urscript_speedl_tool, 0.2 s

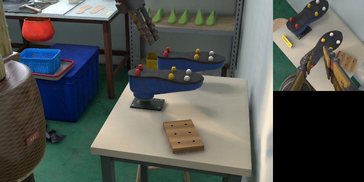R 32 421 1170, 42 90 12, 58 -16 -80, 29. Camera 697, -1 48 88, 100 3 0

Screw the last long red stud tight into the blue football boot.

halt
